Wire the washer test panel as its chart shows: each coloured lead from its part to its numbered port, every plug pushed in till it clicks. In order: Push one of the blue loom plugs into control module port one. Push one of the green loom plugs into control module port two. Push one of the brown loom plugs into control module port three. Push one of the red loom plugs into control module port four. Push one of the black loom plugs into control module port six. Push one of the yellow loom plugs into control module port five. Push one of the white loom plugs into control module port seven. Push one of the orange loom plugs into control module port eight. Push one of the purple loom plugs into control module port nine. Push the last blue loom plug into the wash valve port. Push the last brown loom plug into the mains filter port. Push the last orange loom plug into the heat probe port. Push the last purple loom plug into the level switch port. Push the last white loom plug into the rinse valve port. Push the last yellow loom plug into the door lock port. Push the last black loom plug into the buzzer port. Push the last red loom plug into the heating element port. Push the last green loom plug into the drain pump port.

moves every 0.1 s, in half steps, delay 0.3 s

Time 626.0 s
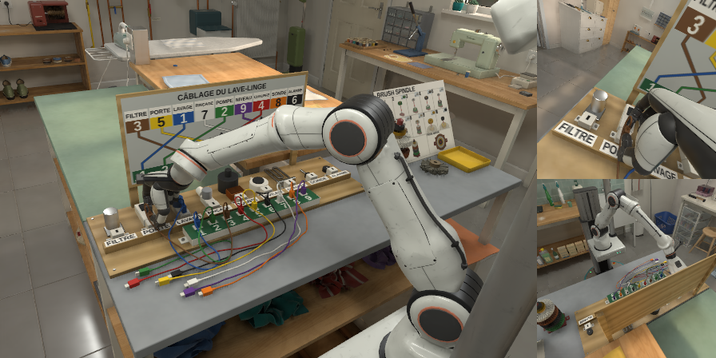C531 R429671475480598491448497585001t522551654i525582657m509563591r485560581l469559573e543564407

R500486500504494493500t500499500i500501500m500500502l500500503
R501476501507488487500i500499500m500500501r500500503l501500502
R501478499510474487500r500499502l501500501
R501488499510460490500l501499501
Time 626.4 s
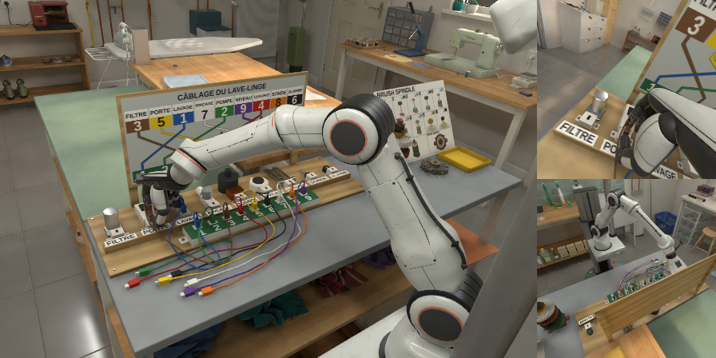C531 R429671474480598491447497585007t525546655i525587657m509562604r486558590l469556582e544564407

R501494501510456493500
R501496501508456494500
R500496500507458496500
R501496499507456496500
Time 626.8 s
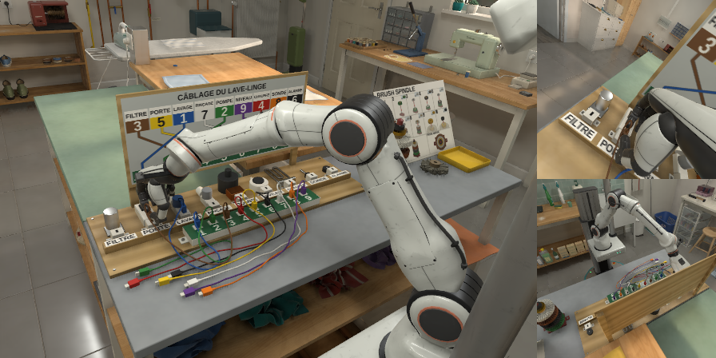C531 R429668474490599495435497576006t524547655i525587657m509562605r486558593l470556584e543564407

R501496499507454496500
R501498499507454496500
R500498500508450497500
R501496499508446500500
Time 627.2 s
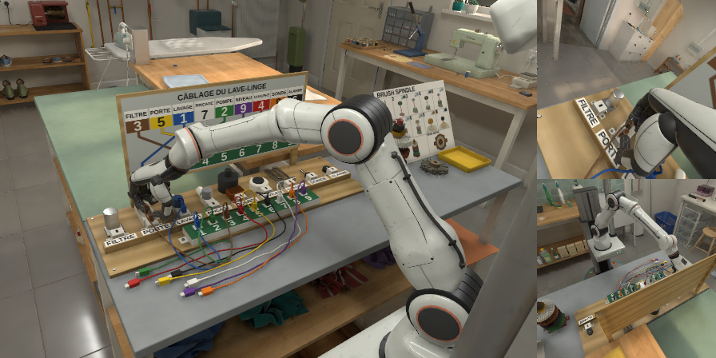C531 R429667475496600500414497551006t524547655i525587657m509562605r486557594l470555585e543565410

R501498499510444501500
R501498499511442503500
R501498499511442503500
R503498500511442503500
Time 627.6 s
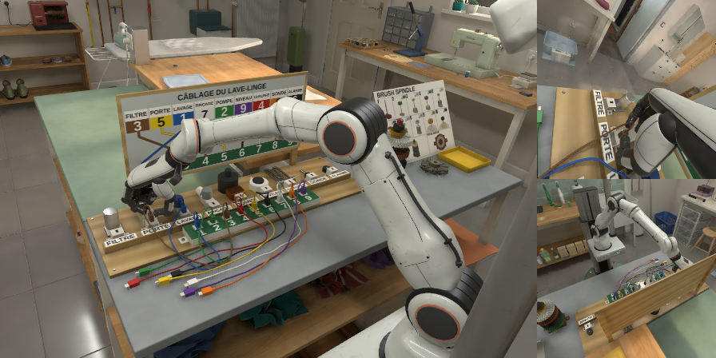C531 R429667475499600507401498515006t524547655i525587657m509562605r486557594l470555585e542568414

R503498497511440503500
R503498497509450503500
R503498500504472501500
hold
